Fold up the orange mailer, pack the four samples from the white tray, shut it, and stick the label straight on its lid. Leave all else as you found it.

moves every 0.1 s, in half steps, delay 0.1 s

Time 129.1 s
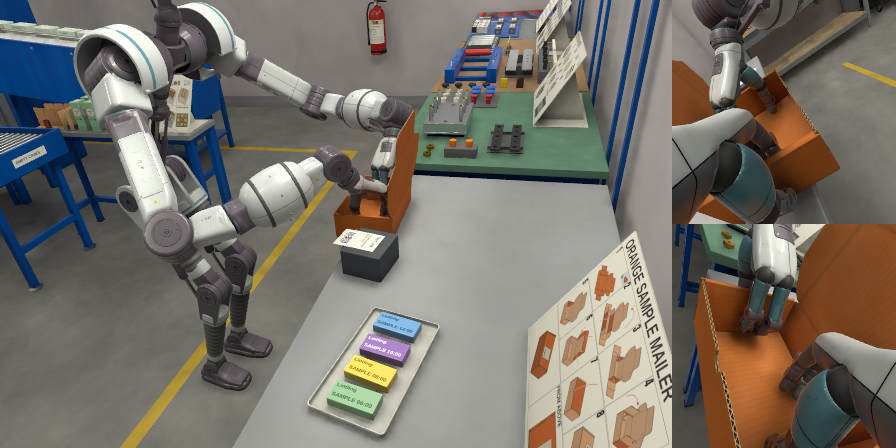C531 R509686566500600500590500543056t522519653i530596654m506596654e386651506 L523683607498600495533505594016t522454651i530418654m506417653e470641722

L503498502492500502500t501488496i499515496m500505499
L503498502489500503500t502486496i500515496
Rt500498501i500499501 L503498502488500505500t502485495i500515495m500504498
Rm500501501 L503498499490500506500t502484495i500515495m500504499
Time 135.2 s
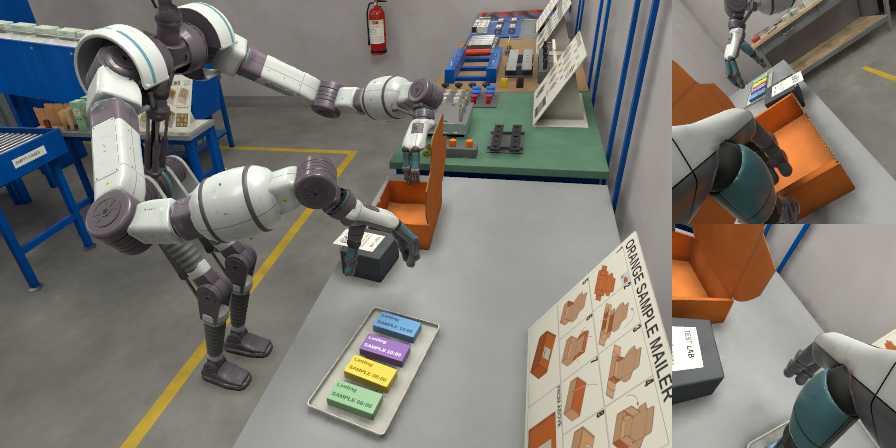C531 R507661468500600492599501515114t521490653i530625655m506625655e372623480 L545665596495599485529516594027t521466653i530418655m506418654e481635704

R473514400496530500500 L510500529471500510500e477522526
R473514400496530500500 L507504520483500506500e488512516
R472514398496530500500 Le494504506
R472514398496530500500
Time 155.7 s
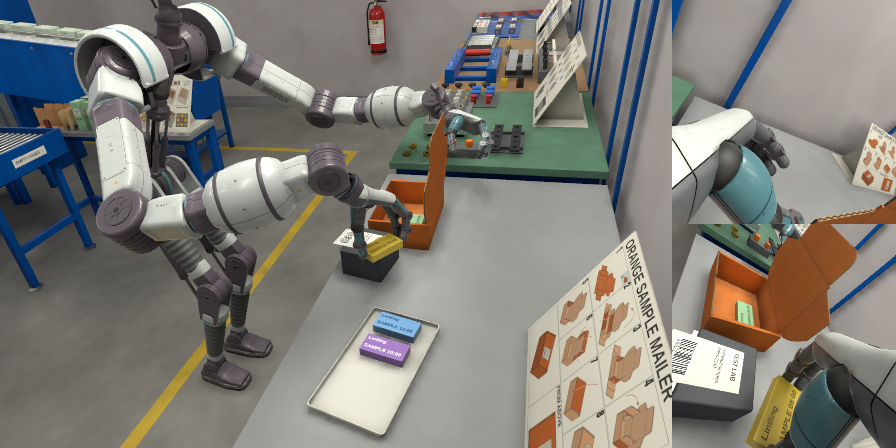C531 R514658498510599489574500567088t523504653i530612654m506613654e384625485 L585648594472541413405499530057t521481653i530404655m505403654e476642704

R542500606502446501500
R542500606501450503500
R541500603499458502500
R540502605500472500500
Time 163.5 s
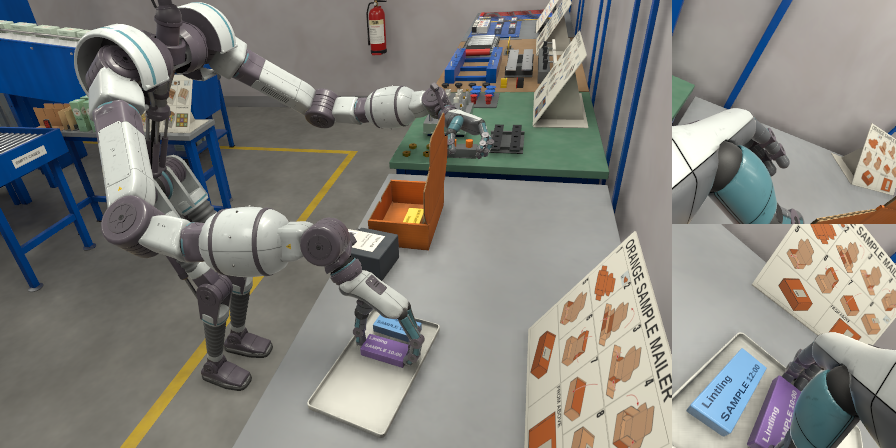C531 R508685436494599487588499452088t521504654i530612655m506613654e378630486 L585648595472540413405499530057t521481653i530404655m505403654e476642704

Ri500488500
R500500500m500494500
R502488501
R503466499
R501440498
R498444499
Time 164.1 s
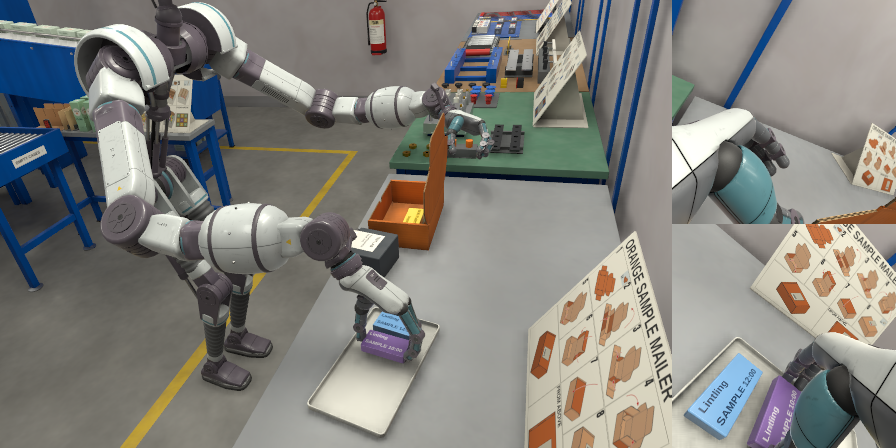C531 R508678436494599487588499452088t521504654i530612655m506613655e377628485 L585648594472540413405499530057t521481653i530404655m505403654e476642704

R497472501
R500494500
hold
hold
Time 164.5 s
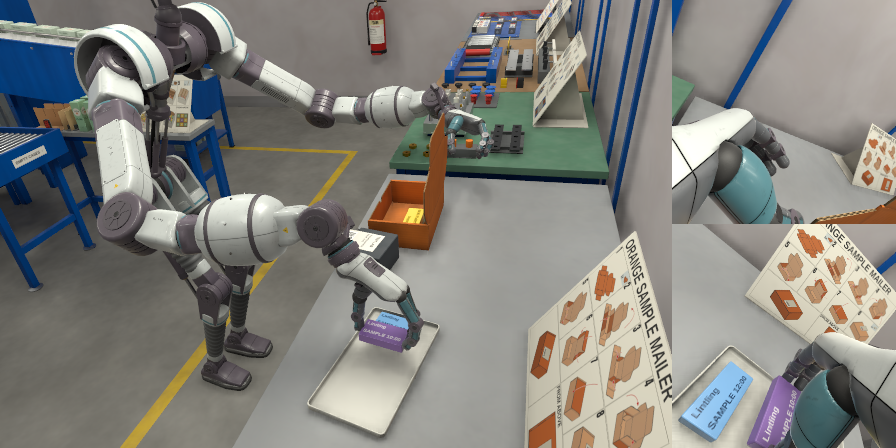C531 R508675436494599487588499452088t521504654i530612655m506613655e377627484 L585649594472540413405499530057t521481653i530404655m505403654e476642704

hold
hold
R499500502
hold
R500500500
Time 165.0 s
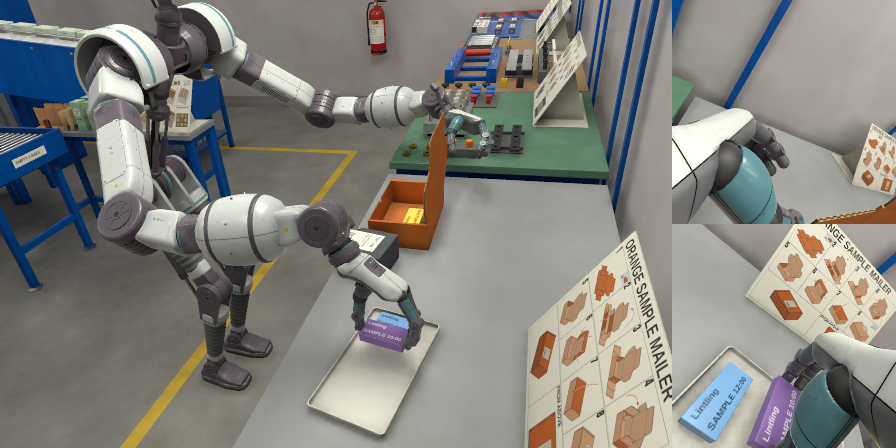C531 R508675437494599487588499452088t521504654i530612655m506613655e377627484 L585648594472540413405499530057t521481653i530404655m505403654e476642704

hold
hold
R492486544500476500500
R484472586500452500500
R479466602500444500500
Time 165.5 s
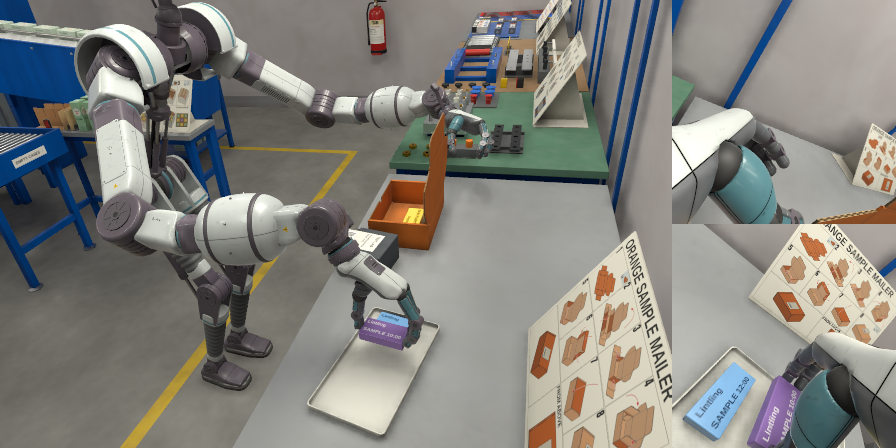C531 R507673443495599486593499463088t521504654i530612655m506613655e372626482 L585649594472540413405498530057t521481653i530404655m505403654e476642704

R478466601502444501500e457480479
R479470602503444502500
R481470603503444502500
R484470602502444501500
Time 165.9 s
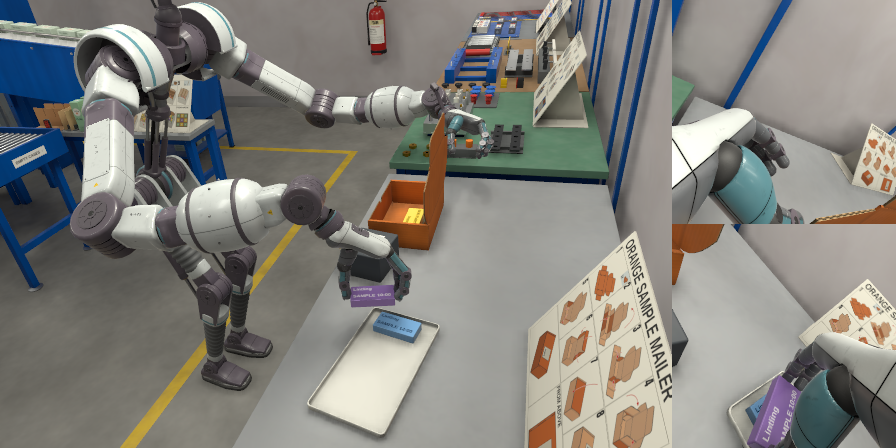C531 R503666465501599485600500504088t521504654i530612655m506613655e364623479 L585648594472540413405499530057t521481653i530404655m505403654e476642704

R485470600502444501500
R493476603503444502500
R505482605503444502500
R518490606503444502500
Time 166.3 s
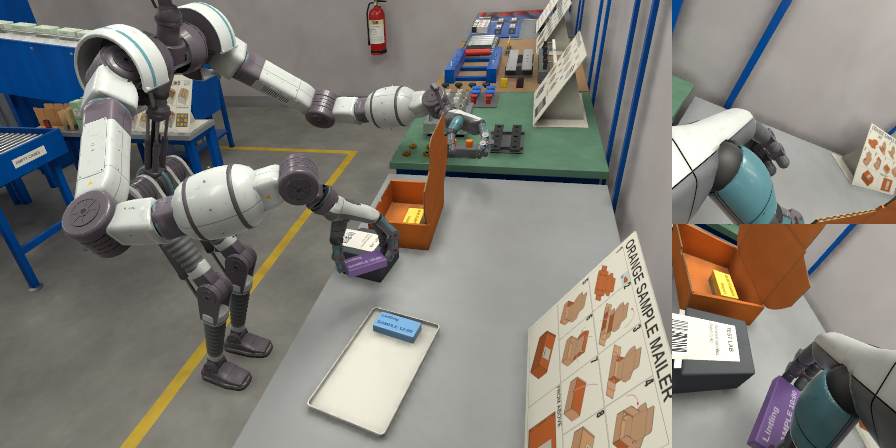C531 R501660487507599486590500544088t521504654i530612655m506613655e365622479 L585648594472540413405499530057t521481653i530404655m505403654e476642704

R528496605503444502500
R534500604502446501500
R537500603501448503500
R537498603501448503500
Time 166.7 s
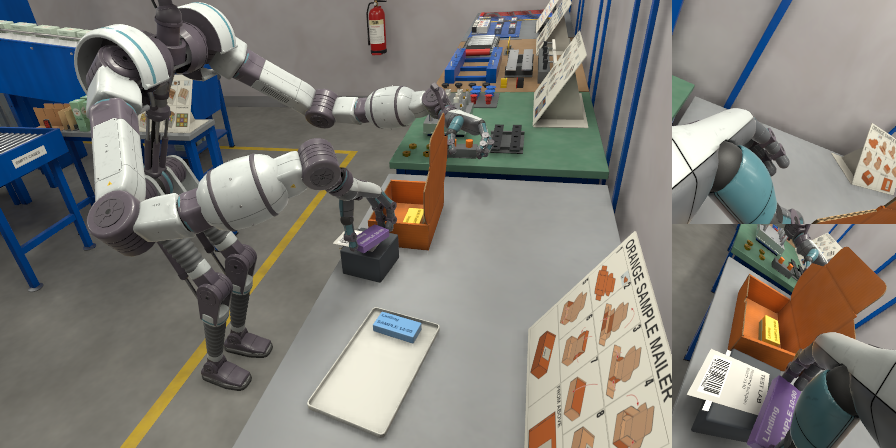C531 R507659509511599490565500576088t521504654i530612655m506613655e380626484 L585649594472541413405499530057t521481653i530404655m505403654e476642704

R537500603502452501500
R536502605502462501500
R535502602500474500500e568506538
R535500602500486500500e560506536
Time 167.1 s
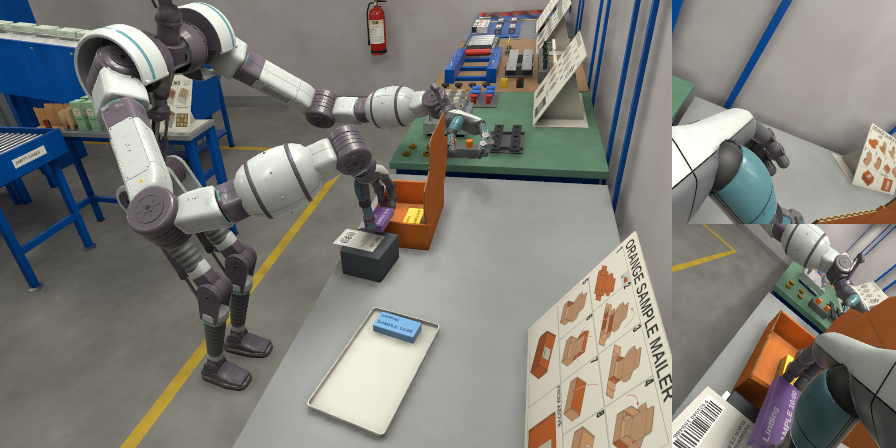C531 R515659532513599495537500593088t521504654i530612655m506613655e396628492 L585649594472541413405499530057t521481653i530404655m505403654e476642704

R535502602
R535506602
R533512597
R526544574
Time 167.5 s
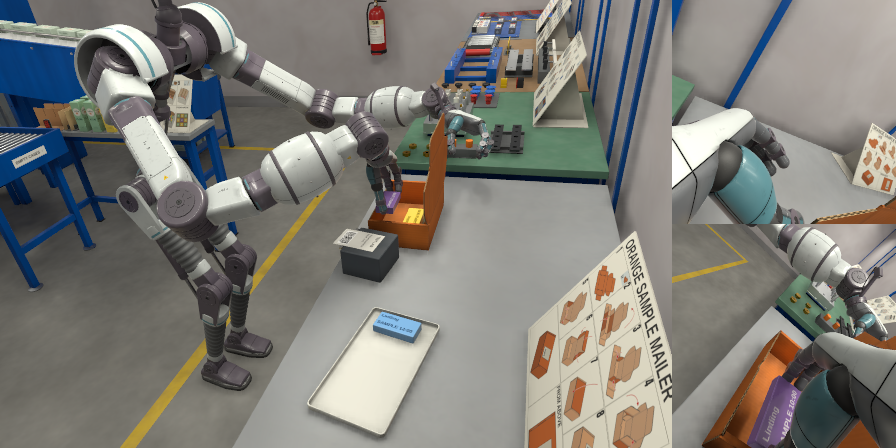C531 R523660554513599495534500594088t521504654i530612655m506613655e408631501 L585648594472540413405499530057t521481653i530404655m505403654e476642704

R516580544
R506600517
R501602503
R498576499
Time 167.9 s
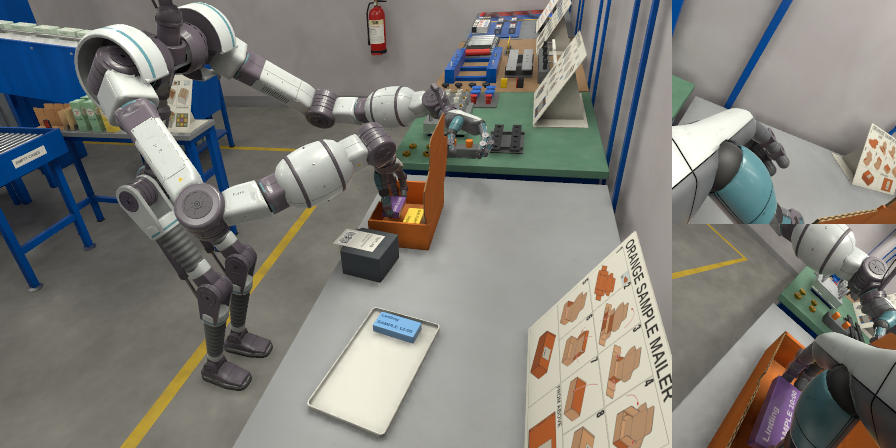C531 R526677562513599495534500594088t521504654i530612655m506613655e408639508 L585649594472541413405499530057t521481653i530404655m505403654e476642704

R498542499
R500514500
R498506499
hold
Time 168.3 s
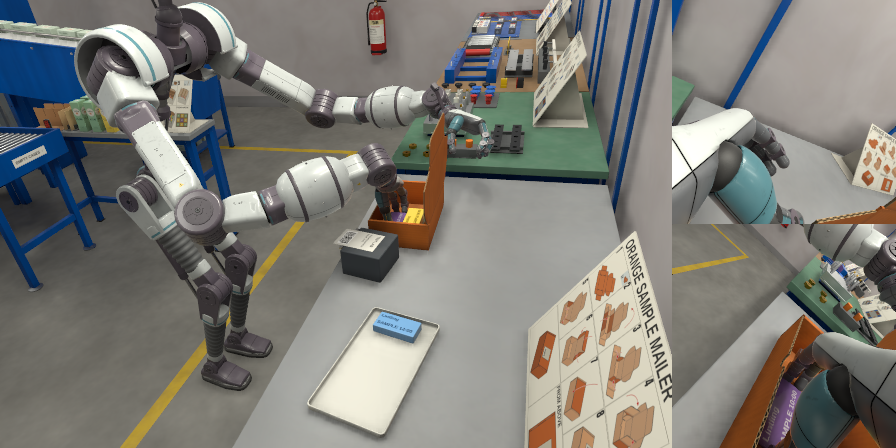C531 R526685562513599495534500594088t521504653i530612655m506613655e407641509 L585648594472541413405499530057t521481653i530404655m505403654e476642704

hold
Rt501514501i500491501m500495500
Rt500505500i500497500m500498500
Rt500499500i500501500m500501500
hold
Rm500501500
Rt500500501i500501500m500501500
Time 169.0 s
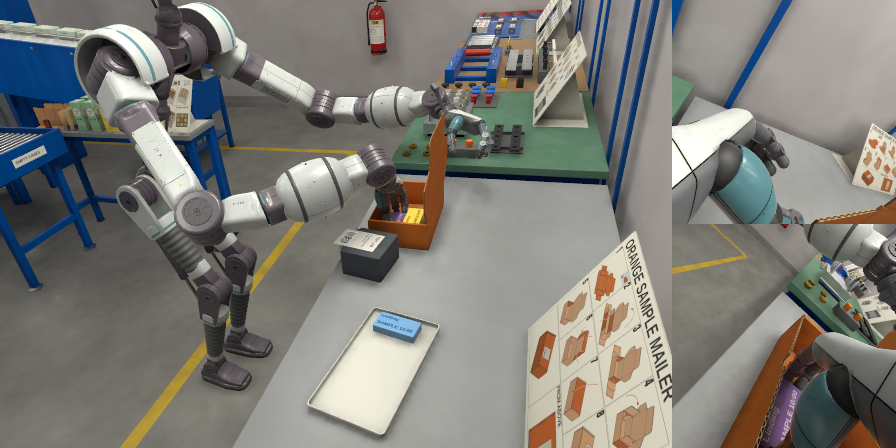C531 R526685562513599495534500594093t521501654i530614655m506615654e407641509 L585648594472540413405499530057t521481653i530404655m505403654e476642704

Rt500498500i500503500m500503500
Rt500494500i500507500m500507500
Rt500490499i500509500m500509500
Rm500507500
Ri500503500
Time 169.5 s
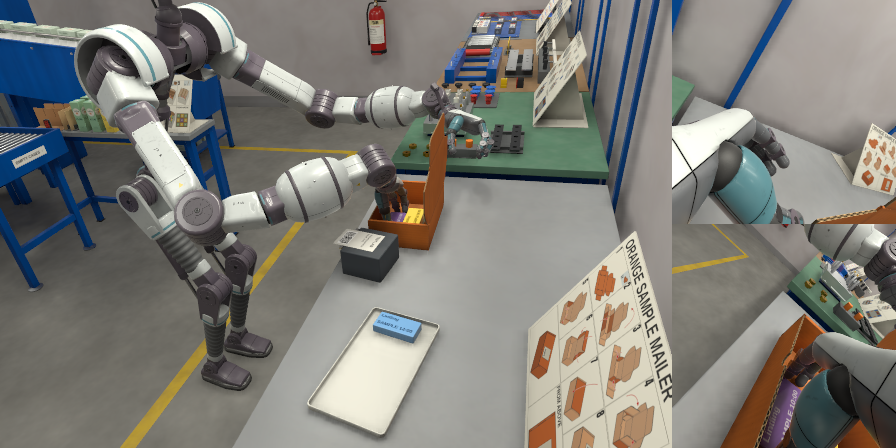C531 R526685562513599495534500594112t521491653i530624655m506624655e407641509 L585648594472540413405499530057t521481653i530404655m505403654e476642704

hold
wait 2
R500492500
R500454500
R501414498e515464479
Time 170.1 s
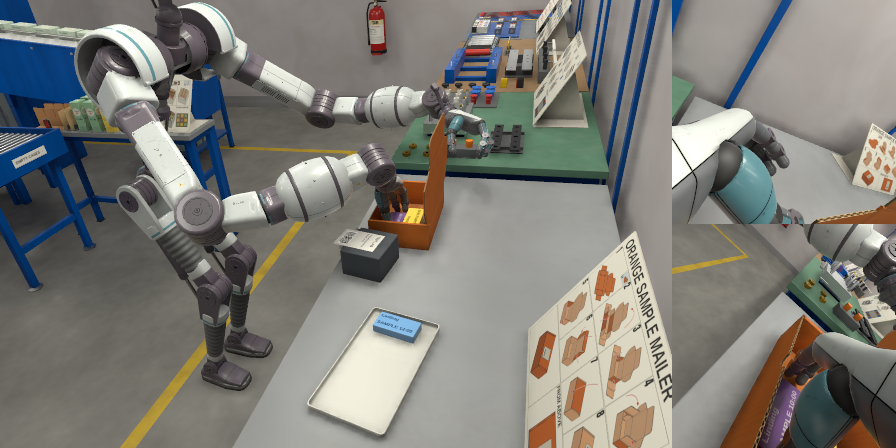C531 R526681562513599495534500594114t521490653i530625655m506625655e407640508 L585649594472540413405499530057t521481653i530404655m505403654e476643704

R498396492
R491404480
R481434449
R472466418
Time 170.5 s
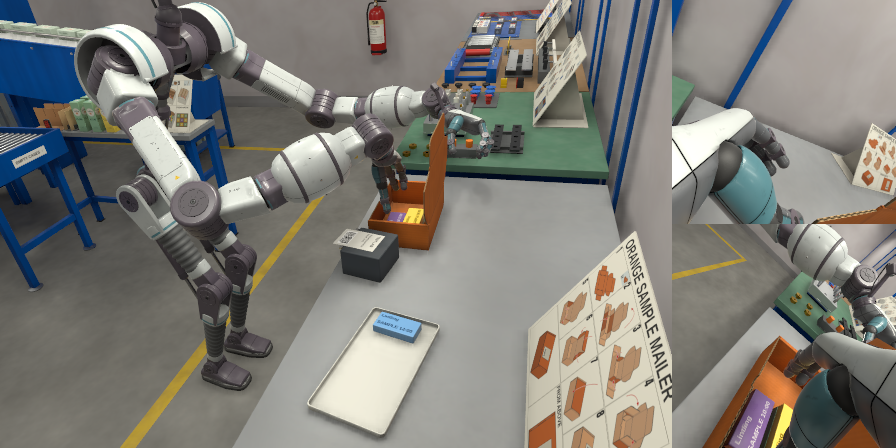C531 R524662557514599495534500594114t521490653i530625655m506625655e407631502 L585648595472540413405499530057t521481653i530404655m505403654e476642704

R466490401
R465496398
R465496398500506500500
R466498401499516502500
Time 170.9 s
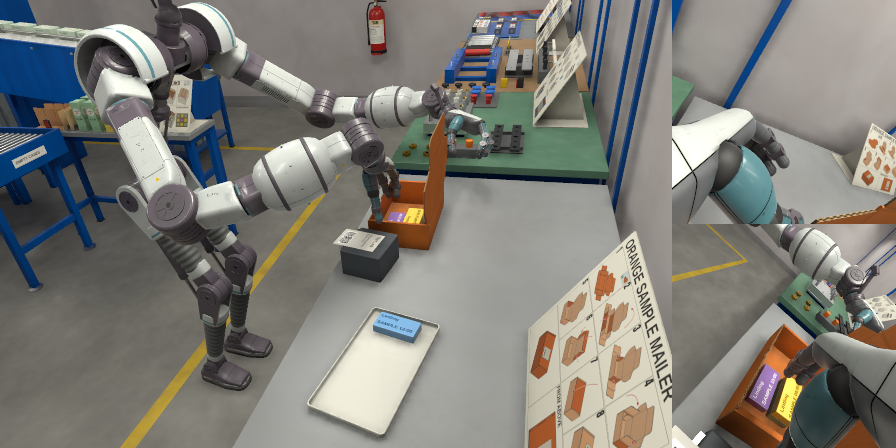C531 R516660535514599495535500594114t521490653i530625655m506625655e396629493 L585648594472541413405499530057t521481653i530404655m505403654e476642704

R466498401499528502500
R466498401500540500500e427484459
R464498400500548500500
R464498400500552500500
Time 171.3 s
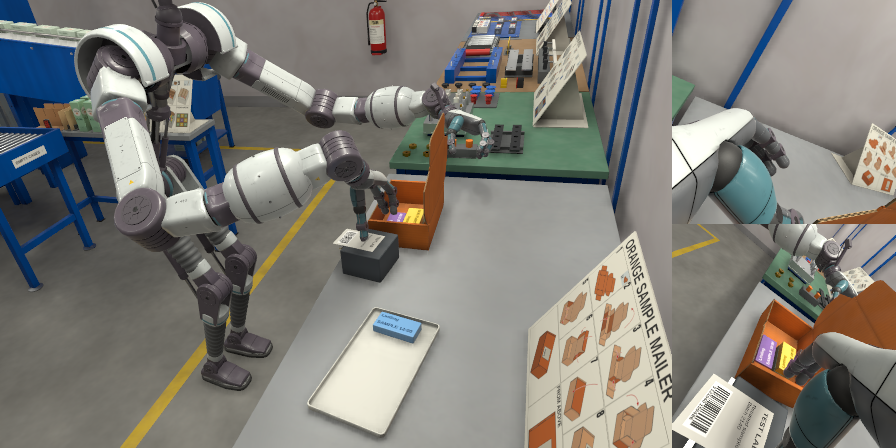C531 R509659513511599492560500580114t521490653i530625655m506625655e381626484 L585648594472540413405499530057t521481653i530404655m505403654e476642704

R465498402500552500500
R469498403500552500500
R481502407500552500500
R491506413498554499500
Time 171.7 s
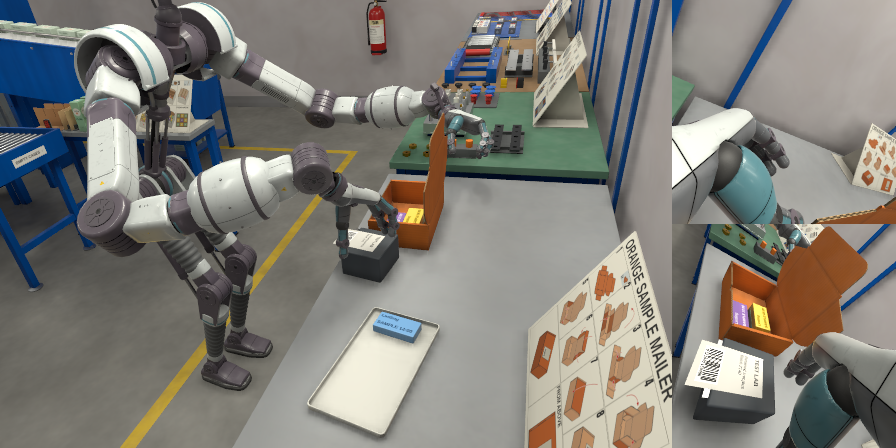C531 R502659492506599489586500551114t521490653i530625655m506625655e367623479 L585648594472540413405499530057t521481653i530404655m505403654e476642704

R506510420498554499500
R516516426498554499500
R525520431498554499500
R532520435498554499500
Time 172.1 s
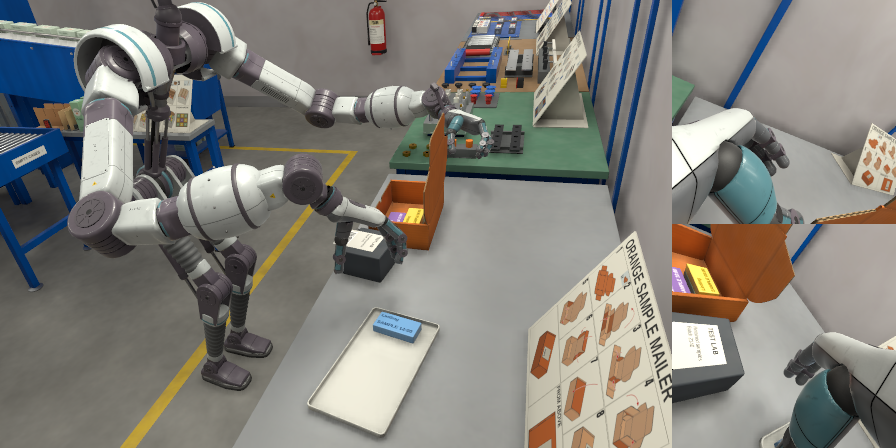C531 R504662475501599487599500512114t521490653i530625655m506625655e366623479 L585648594472541413405499530057t521481653i530404655m505403654e476642704

R535520437498554499500
R534522439497556501500
R536524440497556501500
R536526440496552500500
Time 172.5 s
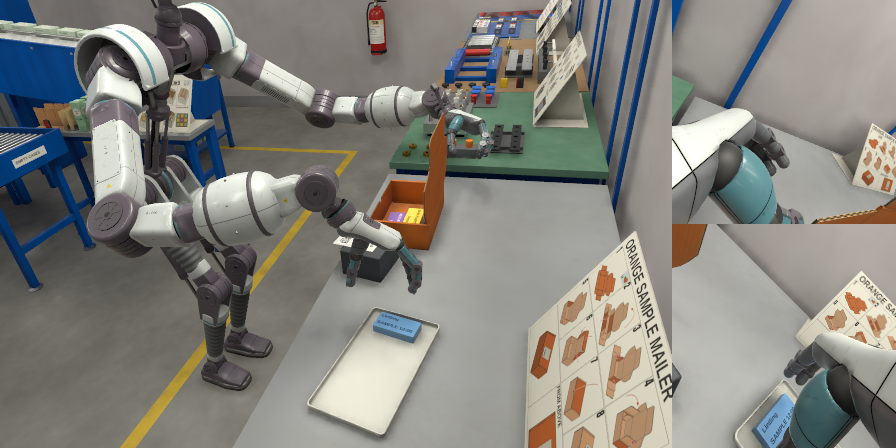C531 R511667461496599488596501471114t521490653i530625655m506625655e376627484 L585648594472541413405499530057t521481653i530404655m505403654e476642704

R530550450496542500500e544516524
R522568467496530500500
R512550484497516501500
R505518496
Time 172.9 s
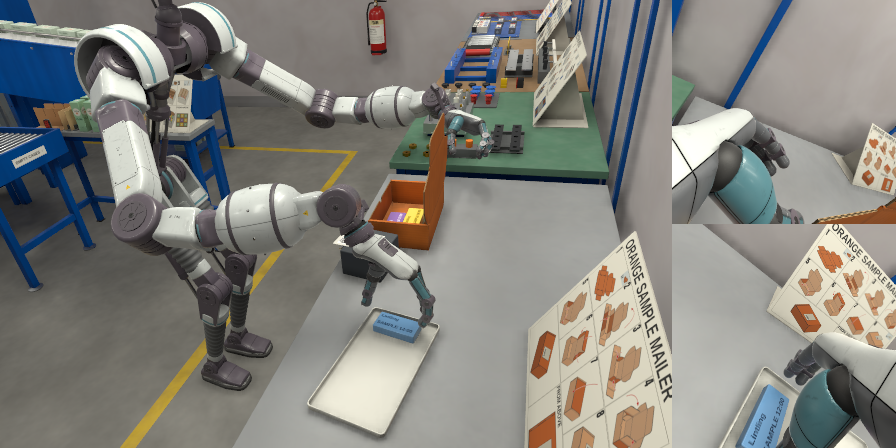C531 R515678453492599489586501449114t521490653i530625655m506625655e383631488 L585649594472541413405498530057t521481653i530404655m505403654e476642704

hold
R498502503498500499500
hold
hold
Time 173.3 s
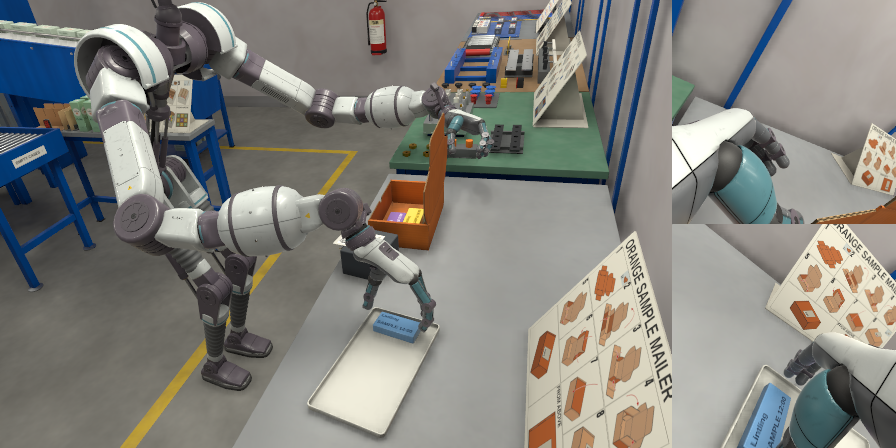C531 R515678453493599488586500449114t521490653i530625655m506625655e383631488 L585648594472540413405499530057t521481653i530404655m505403654e476642704

hold
hold
R504522498t500505501i500497500m500497500
R506540494500498500500t500509501i500493500m500493500
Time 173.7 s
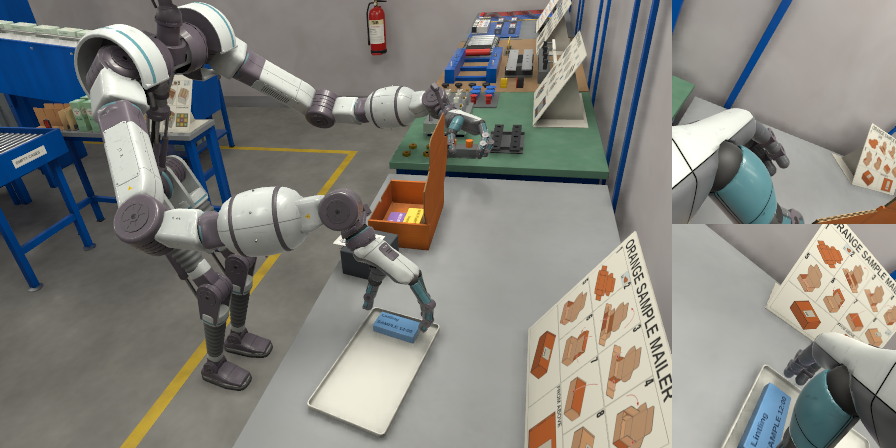C531 R516679453493599488586500449112t521491653i530624655m506624655e383631489 L585648594472540413405499530057t521481653i530404655m505403654e476642704

R503538495t500511500i500491500m500490500
R502518497t500510500i500490500m500489500
R500508500t500509500i500490500m500490500
R499504502t500501500i500501500m500501500
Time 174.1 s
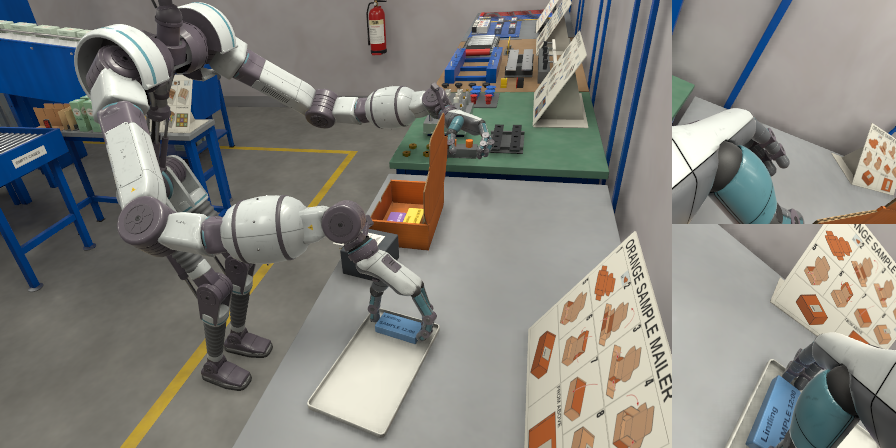C531 R516684452493599488586500449091t521502653i530613655m506613655e384633490 L585648594472541413405499530057t521481653i530404655m505403654e476642704

Rt500508501i500498501m500499500
Rt501516501i500493501m500497500
R500504500t501520501i500488501m500494500
hold
R500506500t501518500i500488500m500493500
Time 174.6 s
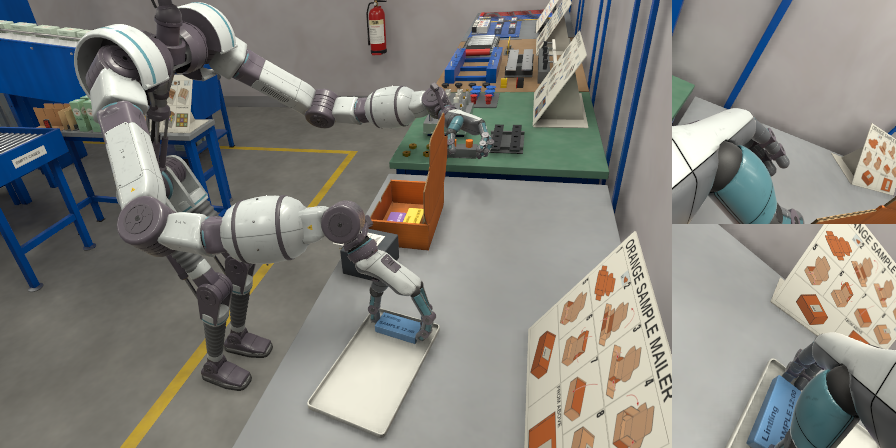C531 R516685452493599488586500449089t521505654i530613655m506614655e384633490 L585648594472540413405499530057t521481653i530404655m505403654e476642704

R500504500
R500494500
R501478498t502518500
R501452498
R500438500
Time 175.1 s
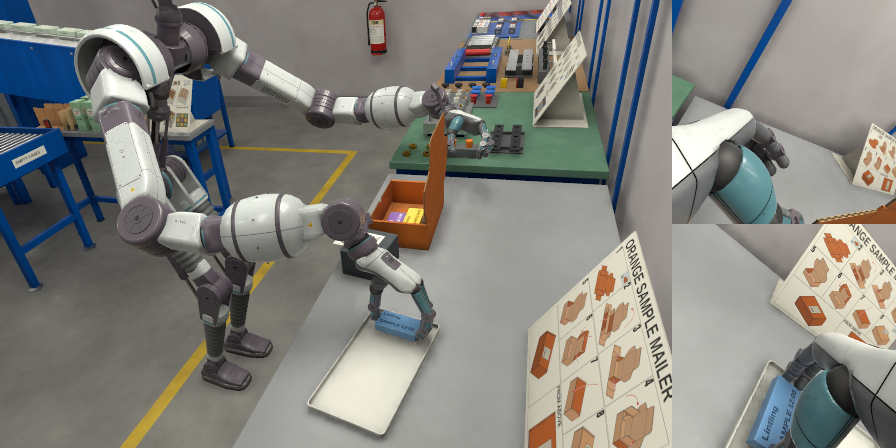C531 R516680452493599488586500449088t522505654i530613655m506614655e384632489 L585649594472541413405499530057t521481653i530404655m505403654e476642704

R500456500
R500486500
R500502500
hold
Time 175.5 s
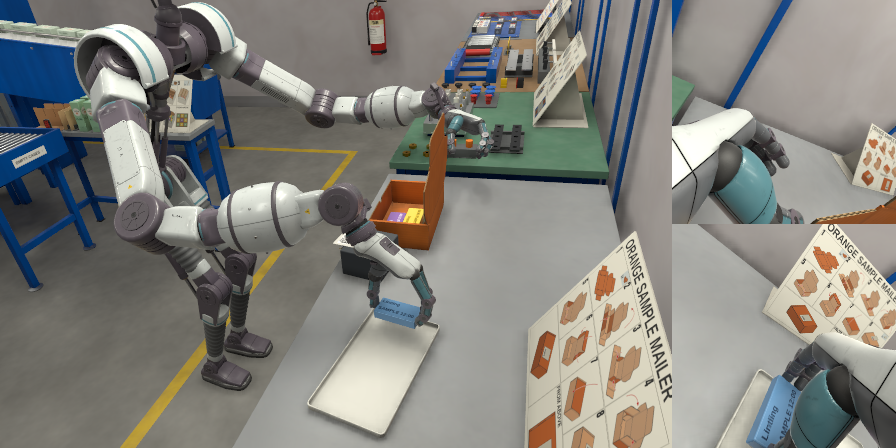C531 R516674452493599488586500449088t522505654i530613655m506614655e384630488 L585649594472540413405499530057t521481653i530404655m505403654e476642704

R497498505500496500500
R484486528500478500500
R471474553500458500500
R465468563500446500500e439478469
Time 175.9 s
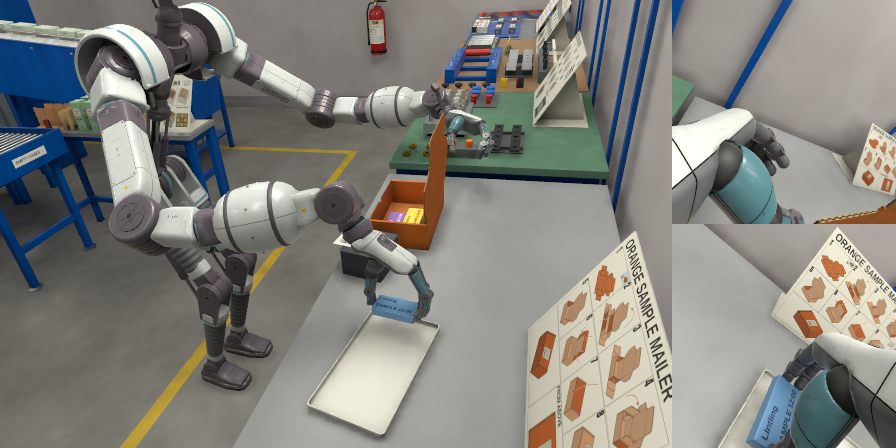C531 R513672458495599486593500464088t522505654i530613655m506614655e378629486 L585649594472540413405499530057t521481653i530404655m505403654e476642704

R464468565500444500500
R464470565502446501500
R466470566503446502500
R470470566504444500500
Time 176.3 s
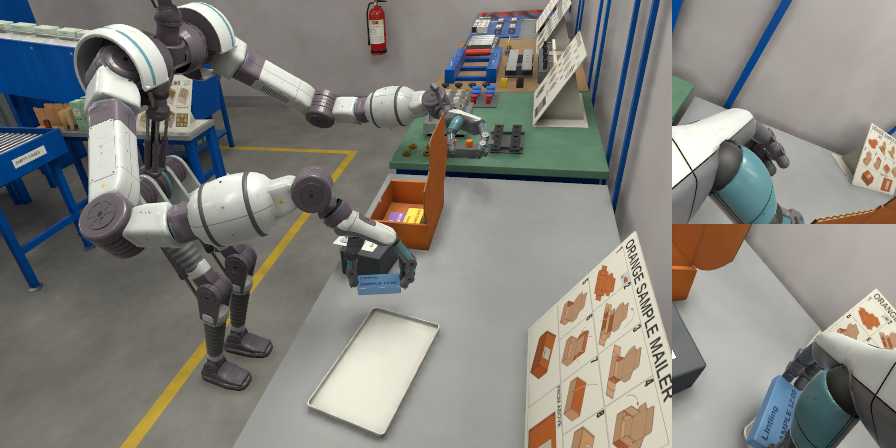C531 R506665472501599484600500504088t522505654i530613655m506614655e367624480 L585648594472540413405499530057t521481653i530404655m505403654e476642704

R472472567504444500500
R478476573503446502500
R489478577502446501500t500518500
R506484587502444501500
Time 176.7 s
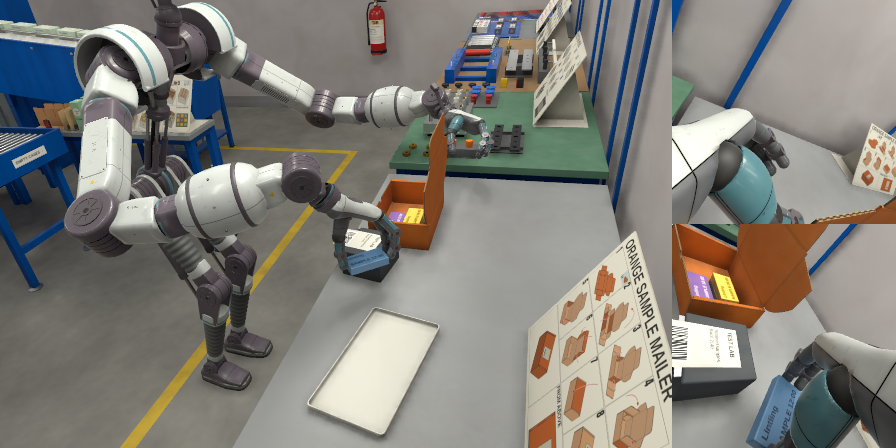C531 R501660488507599486590500544088t522505654i530613655m506614655e365621478 L585648594472540413405499530057t521481653i530404655m505403654e476642704

R518492595503446502500
R528498598503446502500
R534500599502446501500
R536498600502448501500
